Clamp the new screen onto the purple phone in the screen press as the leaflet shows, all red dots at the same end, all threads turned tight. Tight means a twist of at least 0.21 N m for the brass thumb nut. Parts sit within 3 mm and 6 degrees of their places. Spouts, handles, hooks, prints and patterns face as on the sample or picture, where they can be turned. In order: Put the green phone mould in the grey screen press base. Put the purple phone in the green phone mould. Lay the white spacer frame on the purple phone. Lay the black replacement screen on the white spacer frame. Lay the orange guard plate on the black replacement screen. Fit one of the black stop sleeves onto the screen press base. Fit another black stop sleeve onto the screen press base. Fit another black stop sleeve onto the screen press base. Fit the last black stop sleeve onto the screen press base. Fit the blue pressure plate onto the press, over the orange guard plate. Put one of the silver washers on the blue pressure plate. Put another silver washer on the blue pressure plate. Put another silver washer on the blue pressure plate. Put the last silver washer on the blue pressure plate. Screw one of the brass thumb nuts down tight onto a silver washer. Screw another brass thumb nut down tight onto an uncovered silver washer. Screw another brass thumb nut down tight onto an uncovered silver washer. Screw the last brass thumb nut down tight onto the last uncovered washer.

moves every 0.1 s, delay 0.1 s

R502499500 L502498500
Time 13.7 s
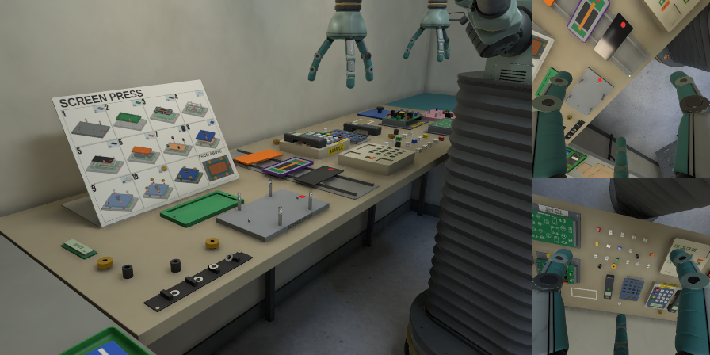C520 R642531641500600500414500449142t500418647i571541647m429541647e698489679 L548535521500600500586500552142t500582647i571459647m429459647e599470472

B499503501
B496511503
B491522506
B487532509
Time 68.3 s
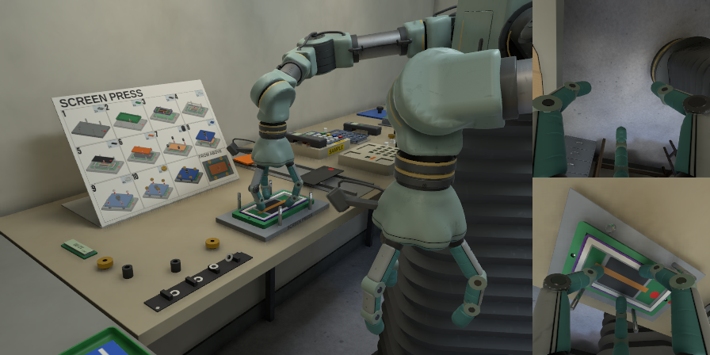C520 R505599484500600500565500576057t500463646i532518646m468518646e535523546 L542579360501600499488501599095t500555646i548472646m452473647e606505335

R500498499
R501497500
R501494501
R501492501
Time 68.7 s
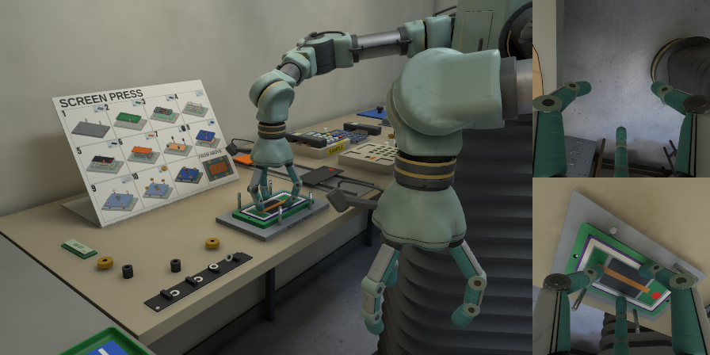C520 R505598484500600500565500576057t500463646i532518646m468518646e535523546 L542579360501600499488501599095t500555646i548472646m452473647e606505335

hold
R501495501
hold
hold
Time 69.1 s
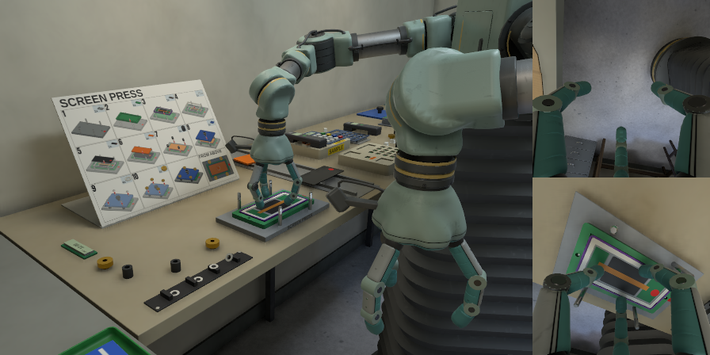C520 R505597484500600500565500576057t500463646i532518646m468518646e535522546 L542579360501600499488501599095t500555646i548472646m452473647e606505335

hold
R501487501t500495500i504502500m496502500
R502475503t500487500i511507500m489507500
R507463512t500485500i513508500m487508500
R514461526
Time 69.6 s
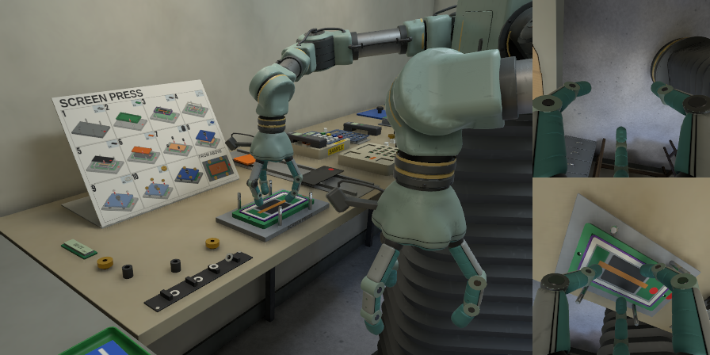C520 R505594484500600500565500576067t500458646i536520647m464520646e535520546 L542579360501600499488501599095t500555646i548472646m452473647e606505335

R523470543e508482546
R529482556e514492557
R533492564500499500500
R535496567
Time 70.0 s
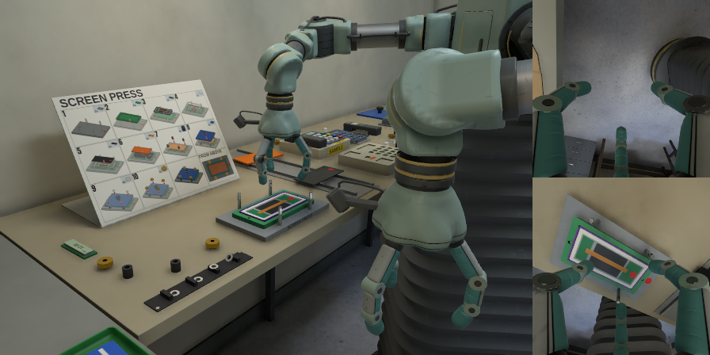C520 R510584494500600500565500576088t500448646i545526646m455526646e537514559 L542579360501600499488501599095t500555646i548472646m452473647e606505335

R536499568
R536499568
R536499568
R535501567
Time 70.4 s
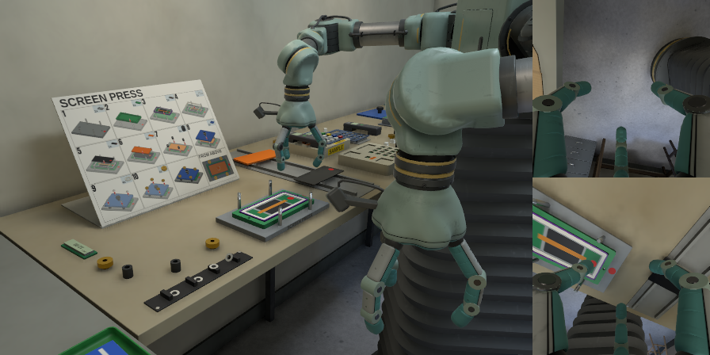C520 R522584518499600500565501576088t500448646i546526646m455526646e549513585 L542579360501600499488501599095t500555646i548472646m452473647e606504335

R533511562500499499500
R528522554
R520530538
R512531523
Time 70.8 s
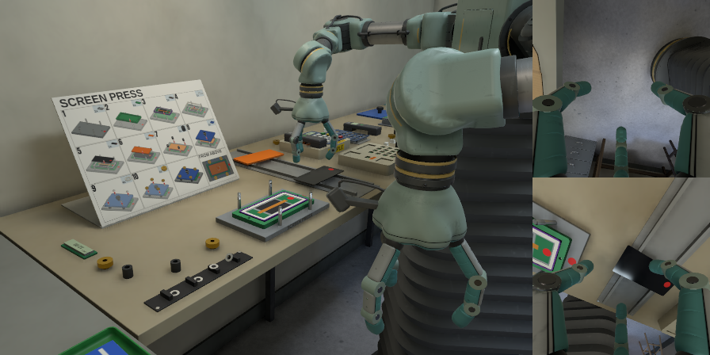C520 R531587535500600500564501577088t500448646i546526646m455526646e559513598 L542579360501600499488501599095t500555646i548472646m452473647e606504335

R506522510
R503512504
hold
hold
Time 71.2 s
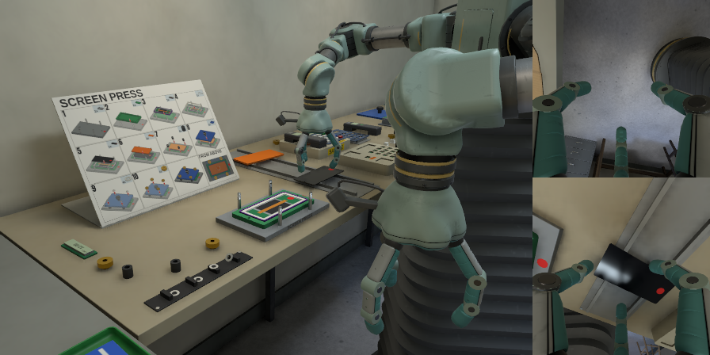C520 R534595540500600500564500577088t500448646i546526646m455526646e564518602 L542579360501600499488501599095t500555646i548472646m452473647e606504335

hold
R501507500
R501515500500501501500
R501520500
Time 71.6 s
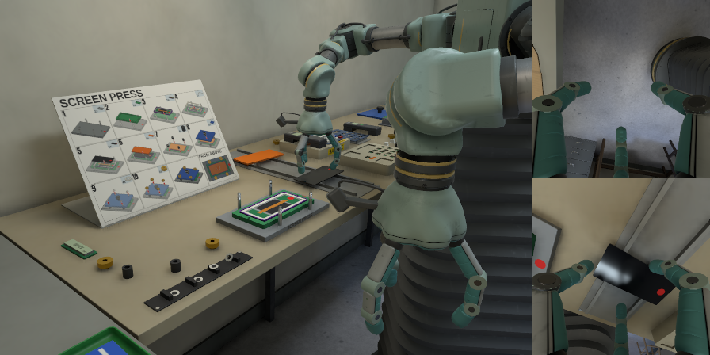C520 R534596540500600500564500577088t500448646i546526646m455526646e564518602 L542579360501600499488501599095t500555646i548472646m452473647e606504335

R501520501
R501517501
R501514501500500500500
hold
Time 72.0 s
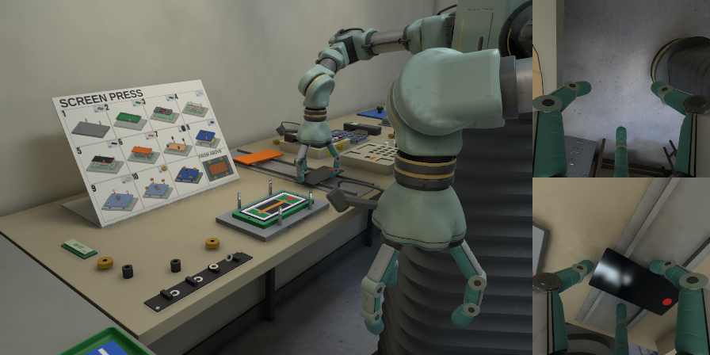C520 R534603540500600500565500576088t500448646i546526646m455526646e564523601 L542579360501600499488501599095t500555646i548472646m452473647e606504335

R501504501
hold
hold
hold
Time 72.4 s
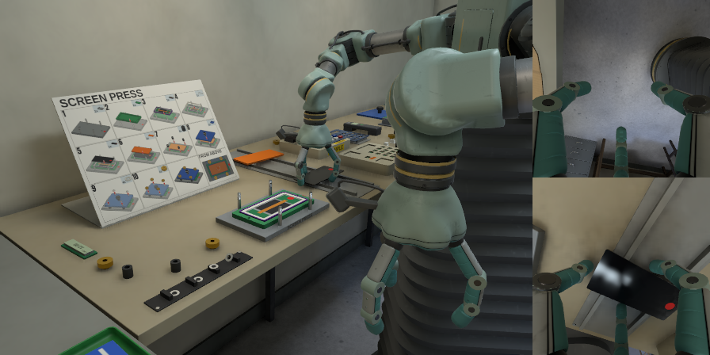C520 R534604540500600500565500576088t500448646i546526646m455526646e564524601 L542579360501600499488501599095t500555646i548472646m452473647e606504335

Rt500504500i496498500m504498500
Rt500505500i495497500m505497500
Rt500505500
Rt500505500i496497500m504497500
Rt500502500i498499500m502498500
Ri497498500m503498500
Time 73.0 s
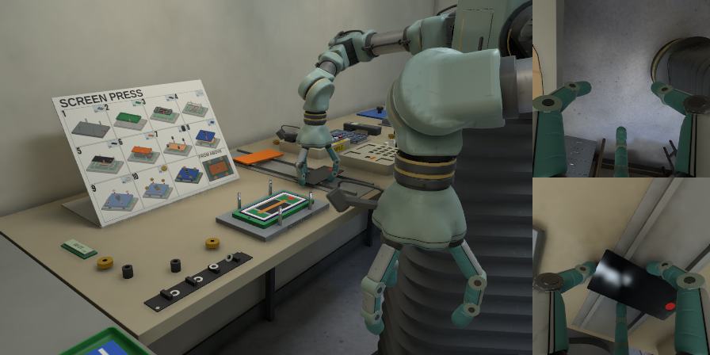C520 R534604540500600500565500576080t500452647i542524647m458524646e564524601 L542579360501600499488501599095t500555646i548472646m452473647e606504335

R501498500
R501492500i497499500
R501483500m503499500
R501467500
R500455497
R493449485
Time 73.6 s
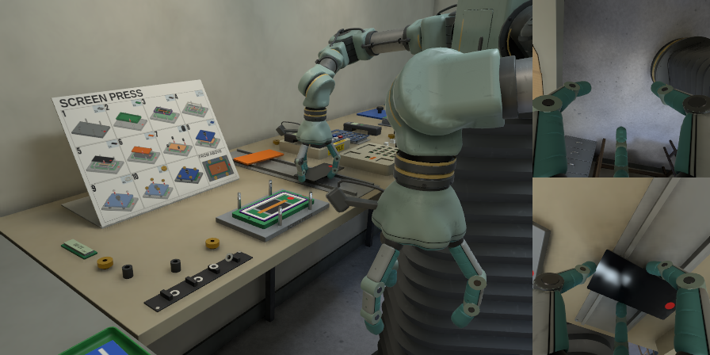C520 R534600540500600500565500576080t500452647i542524647m458524647e564521601 L542579360501600499488501599095t500555646i548472646m452473647e606504335

R484452469
R476466453
R469480442
R467491436
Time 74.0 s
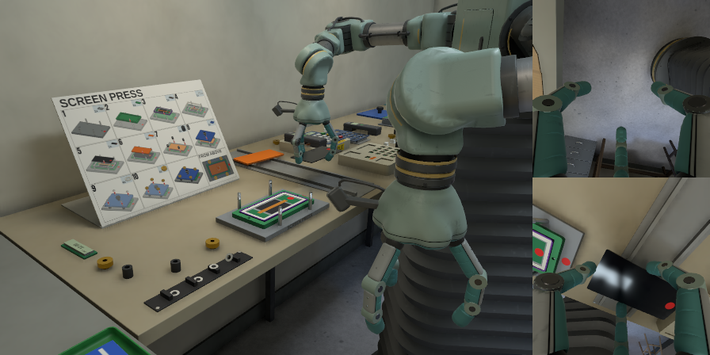C520 R529585531500600500565500576080t500452647i542524647m458524647e554513592 L542579360501600499488501599095t500555646i548472646m452473647e606504335

R465496434
R466498434500501500500
R466499434
R466498433
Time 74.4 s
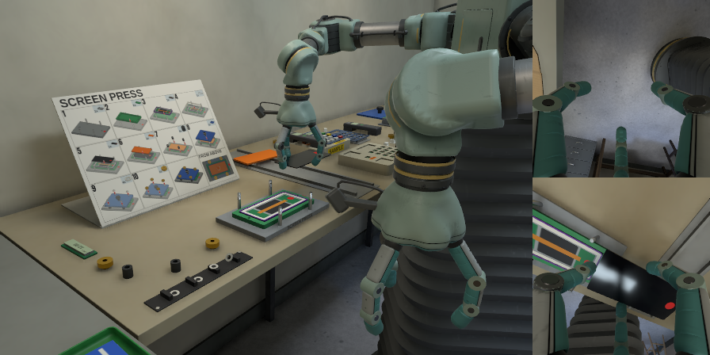C520 R518584513500600500565500576080t500452647i542524647m458524647e544513577 L542579360501600499488501599095t500555646i548472646m452473647e606504335

R466498433
R467499435
R469502440
R477510454
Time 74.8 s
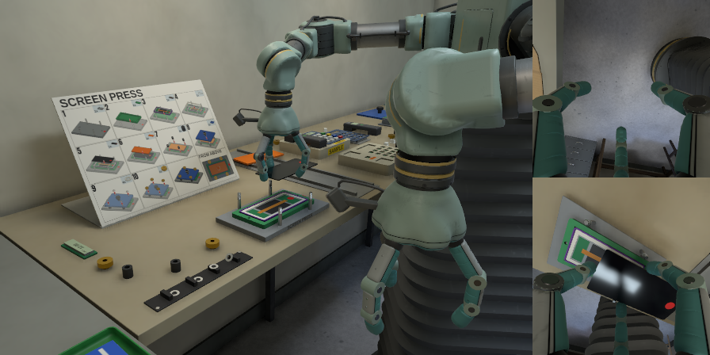C520 R507584492501600501565499576080t500452647i542524647m458524647e536514555 L542579360501600499488501599095t500555646i548472646m452473647e606504335

R486516471
R493515486
R498509495
hold
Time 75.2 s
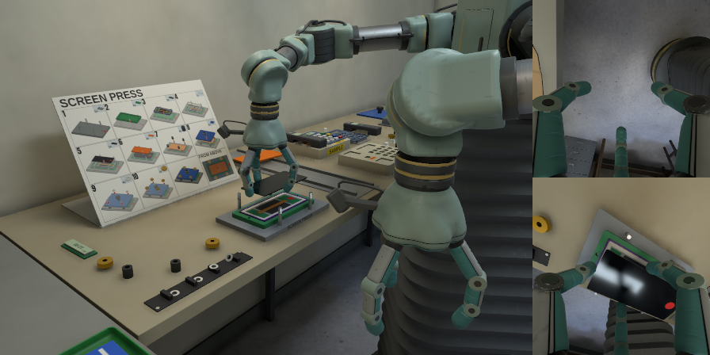C520 R501589479500600500565499576080t500452647i542524647m458524647e534517540 L542579360501600499488501599095t500555646i548472646m452473647e606504335

hold
hold
hold
R501507501499501499500
R501516502498501497500
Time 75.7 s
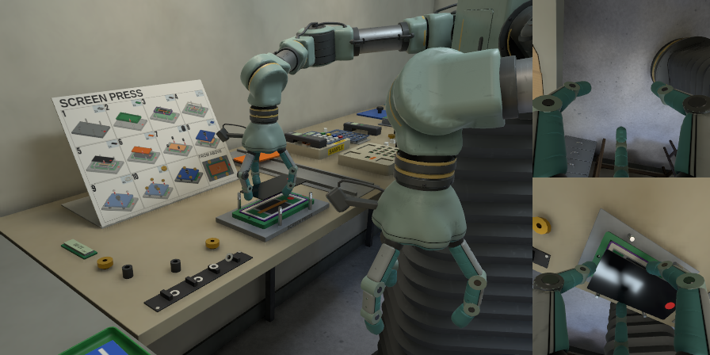C520 R500589479500600500565500576080t500452647i542524647m458524647e534518540 L542579360501600499488501599095t500555646i548472646m452473647e606504335

R501521502
R501521502
R501517501
R501513501
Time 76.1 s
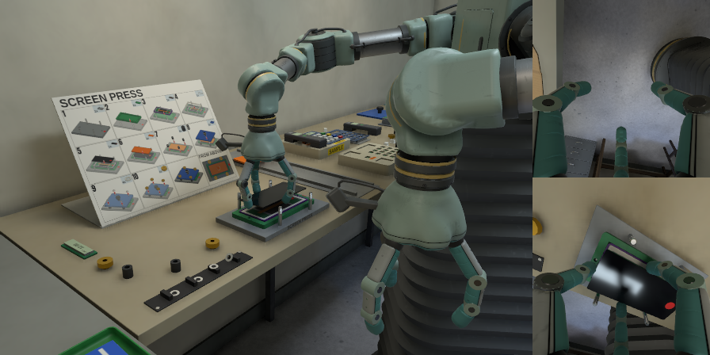C520 R500595479503600499566499575080t500452647i542524647m458524647e534522540 L542579360501600499488501599095t500555646i548472646m452473647e606504335

R501508501
hold
hold
hold
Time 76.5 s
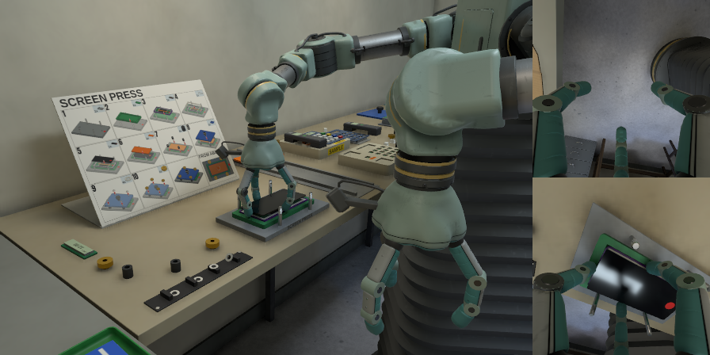C520 R500599479503600499566499575080t500452647i542524647m458524647e535524539 L542579360501600499488501599095t500555646i548472646m452473647e606504335

hold
R502498501
R502498501500499500500
hold
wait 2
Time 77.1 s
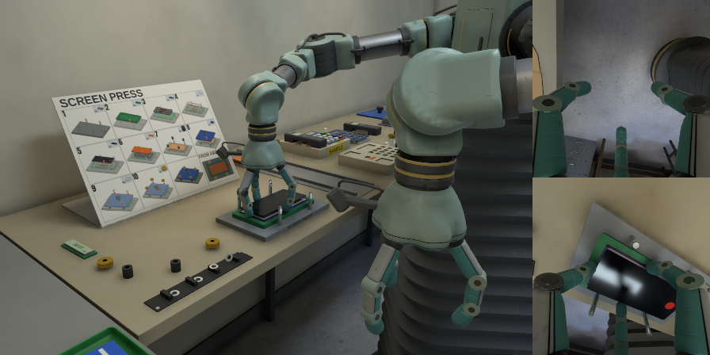C520 R501599479503600499565499576080t500452647i542524647m458524647e535524539 L542579360501600499488501599095t500555646i548472646m452473647e606504335

Ri498499500m503499500
Rt500501500i499500500m501500500
Rt500499500i501500500m499500500
Rt500497500i502501500m498501500
Rt500496500i503502500m497502500
hold
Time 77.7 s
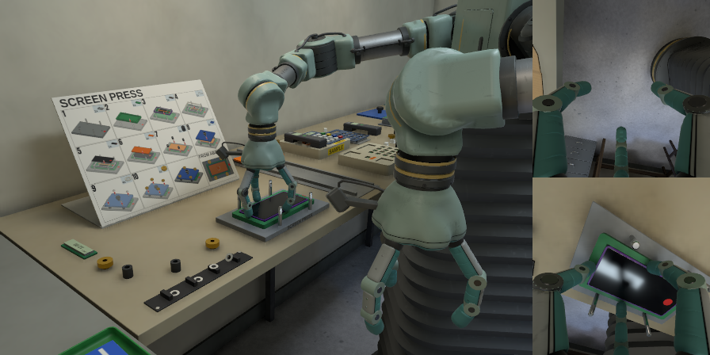C520 R501599479503600499565499576083t500450647i543525647m457525647e535524539 L542579360501600499488501599095t500555646i548472646m452473647e606504335

Rm498501500
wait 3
R502487501
R502475502
R501460510
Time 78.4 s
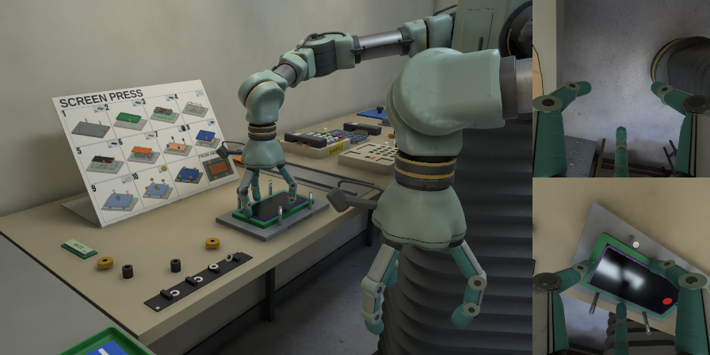C520 R501597479503600499565499576088t500448647i545526647m455526647e535524539 L542579360501600499488501599095t500555646i548472646m452473647e606504335

R501454520500501500500
R501463539500502500500
R501477555500503500500
R501490568500503501500
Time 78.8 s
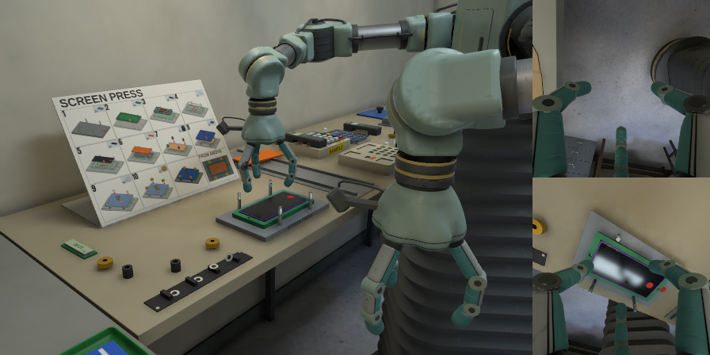C520 R501585488502600499567499575088t500448647i545526647m455526647e535514550 L542579360501600499488501599095t500555646i548472646m452473647e606504335

R501496573500503501500
R501498574500503501500e517499557
R501499574501503501500e521500556
R501499574501503501500
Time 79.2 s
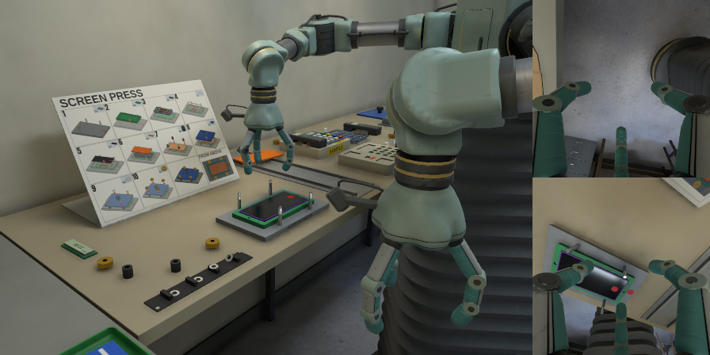C520 R501584511501600499569500572088t500448647i545526647m455526647e540513569 L542579360501600499488501599095t500555646i548472646m452473647e606504335

R501499574501503501500
R501499574501503500500
R501499574500503500500
R499499575500503500500
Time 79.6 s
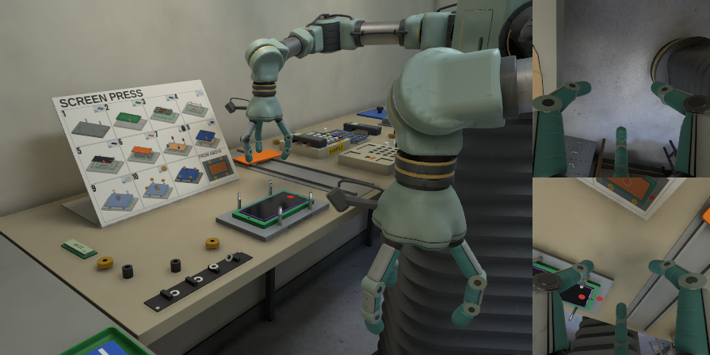C520 R501584534500600499571500570088t500448647i545526647m455526647e548512585 L542579360501600499488501599095t500555646i548472646m452473647e606504335

R496499575500503501500
R491499574501503501500
R486499572
R482499571
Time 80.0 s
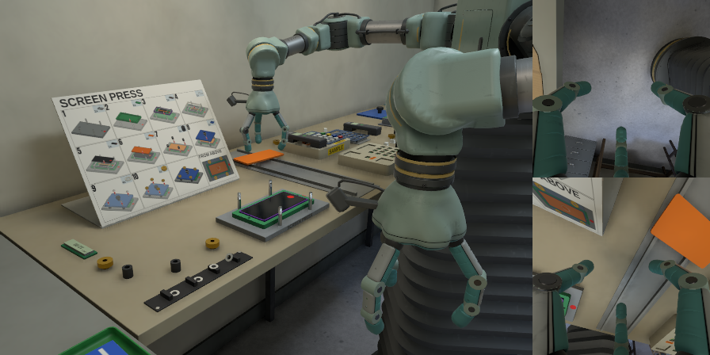C520 R499584554500600499573501568088t500448647i545526647m455526647e555511594 L542579360501600499488501599095t500555646i548472646m452473647e606504335

R480501570500501500500
R481511565500501500500
R483521556
R489529539
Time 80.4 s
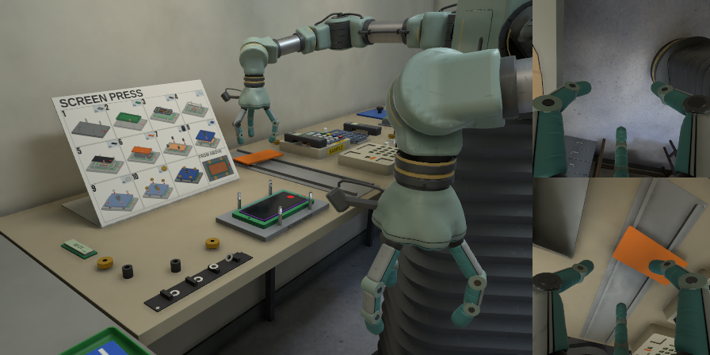C520 R492587578500600499574500567088t500448647i545526647m455526647e558512597 L542579360501600499488501599095t500555646i548472646m452473647e606504335

R494529522
R498521510500501501500
hold
hold
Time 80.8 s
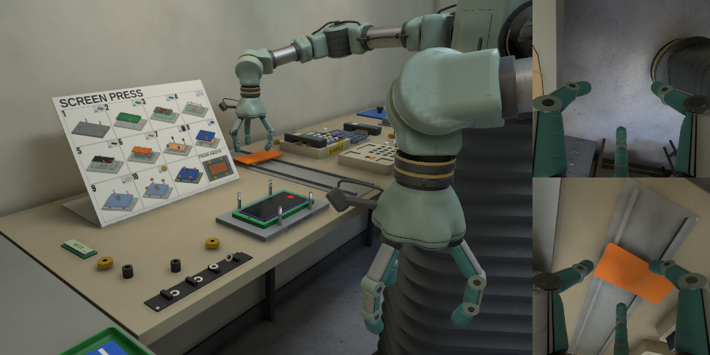C520 R490595583500600499575501567088t500448647i545526647m455526647e558517596 L542579360501600499488501599095t500555646i548472646m452473647e606504335

hold
hold
R501508500501499500500t500498500i502501500m498501500
R501515500
R501520499501499499500
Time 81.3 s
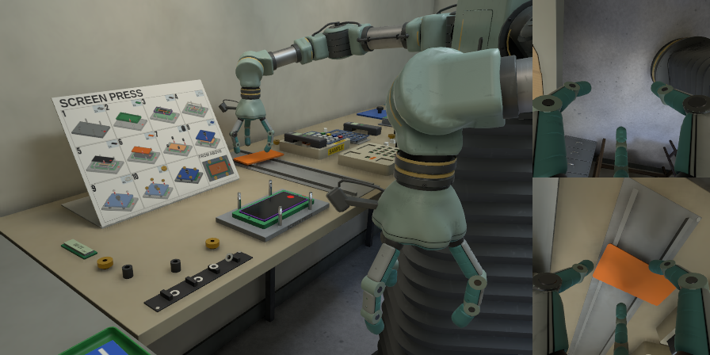C520 R490595583499600500575501567088t500448647i545526647m455526647e558517596 L542579360501600499488501599095t500555646i548472646m452473647e606504335

R501518500
R501516500
R501513501
hold
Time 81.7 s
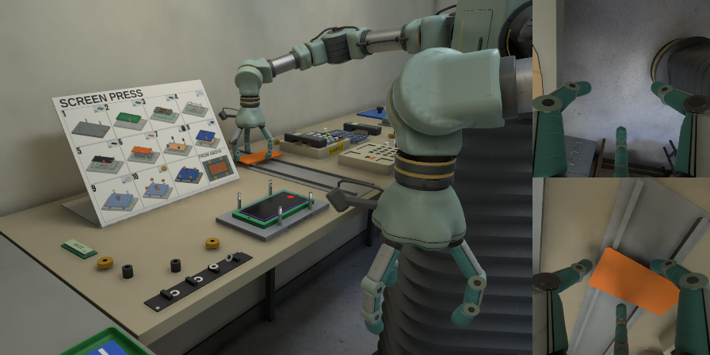C520 R490602583500600500574499567091t500446647i547527647m453527647e556521594 L542579360501600499488501599095t500555646i548472646m452473647e606504335

hold
R501501500
hold
hold
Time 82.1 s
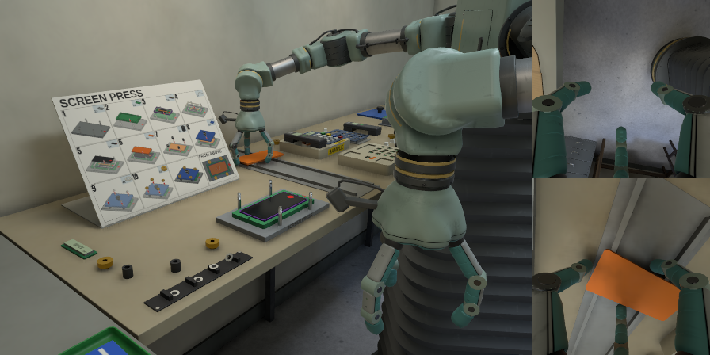C520 R490604583500600500574499567091t500446647i547527647m453527647e556522593 L542579360501600499488501599095t500555646i548472646m452473647e606504335

hold
Rt500504500i496498500m503498500
Rt500505500m504498500
Rt500505500i496497500m504498500
Rt500505500i496497500m504498500
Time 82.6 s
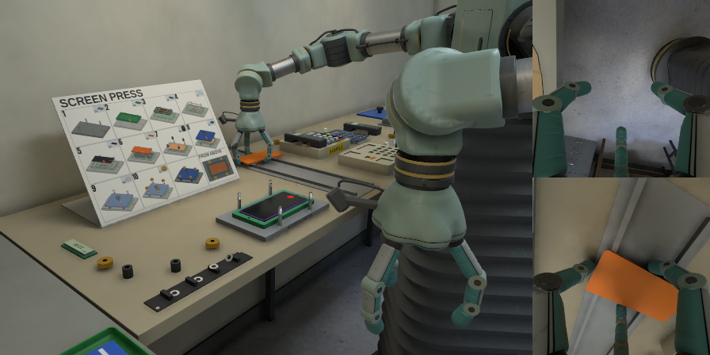C520 R490604583500600500574499567085t500450647i544525647m456526647e556523593 L542579360501600499488501599095t500555646i548472646m452473647e606504335

Rt500505500i496497500m504497500
Rt500501500i498499500m502499500
R502497501t500503500i495498500m505497500
R502491501
R502482501
R501467500
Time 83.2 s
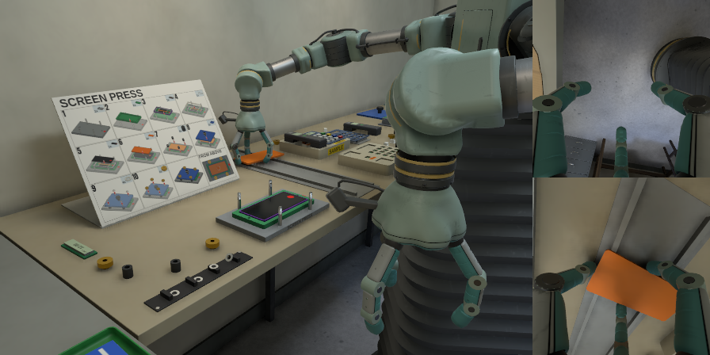C520 R490603583500600500574499567081t500452647i542524647m457525647e556521594 L542579360501600499488501599095t500555646i548472646m452473647e606504335

R503454497i496498499
R511449485500498500500m504498499
R520453470500497500500
R526468453500495500500
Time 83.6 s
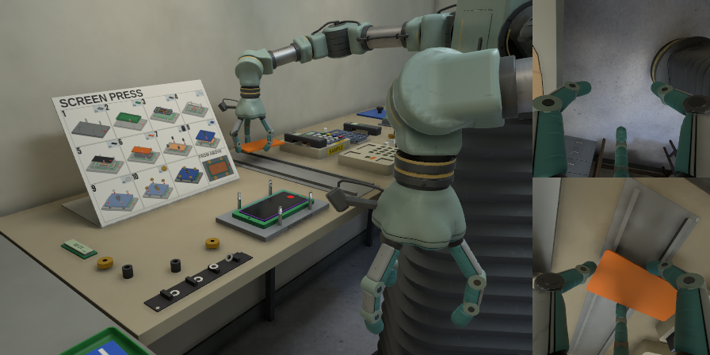C520 R490592582500600501574500567081t500452647i542524647m457525647e558515596 L542579360501600499488501599095t500555646i548472646m452473647e606504335

R527482441500495500500
R522493432
R515497427499497500500
R509498424499497499500
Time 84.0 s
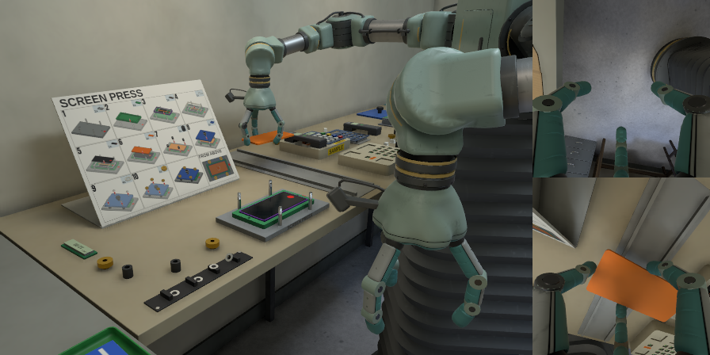C520 R498584566500600501570500571081t500452647i542524646m457525646e559510598 L542579360501600499488501599095t500555646i548472646m452473647e606504335

R505499424
R504499424
R504499424500499500500
R504499424500498500500
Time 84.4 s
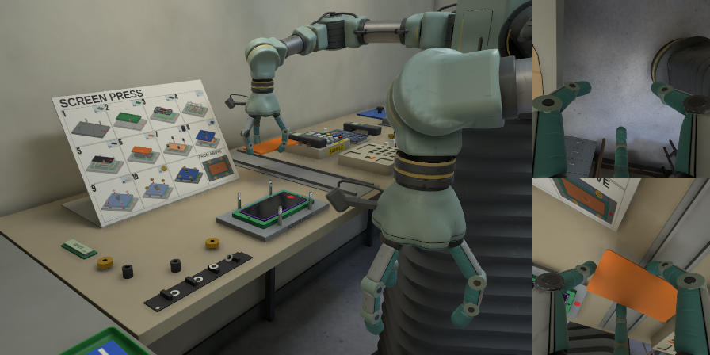C520 R499584542500600500569499573081t500452647i542524646m457525646e551511588 L542579360501600499488501599095t500555646i548472646m452473647e606504335

R504499424
R503499424
R503499424499499500500
R503499425499498501500
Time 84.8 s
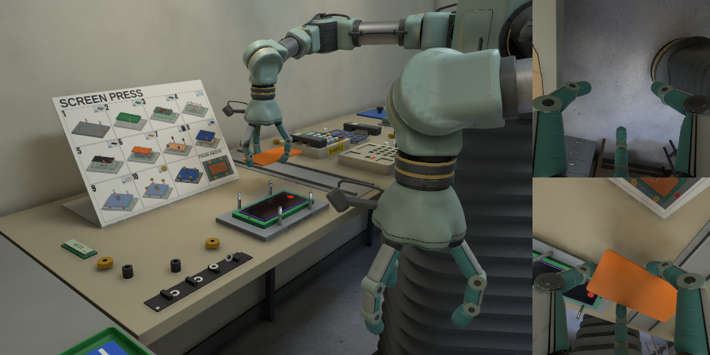C520 R500584514501600501567499574081t500452647i542524646m457525646e540512568 L542579360501600499488501599095t500555646i548472646m452473647e606504335

R504499425
R504500426
R503502431500499500500
R503509447500499500500
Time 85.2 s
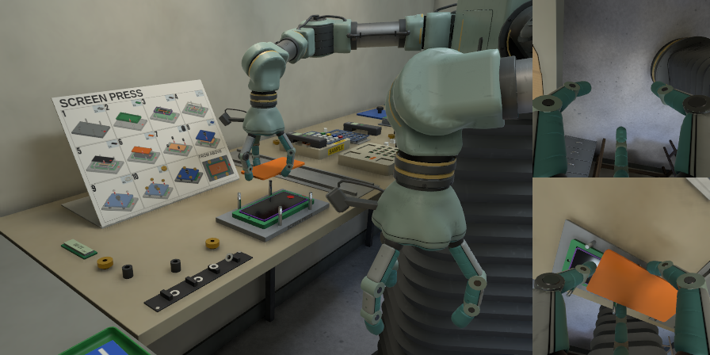C520 R500585494500600500566500575081t500452647i542524646m457525646e535513554 L542579360501600499488501599095t500555646i548472646m452473647e606504335

R502516466e498518465
R502515484
Rm505499500
hold
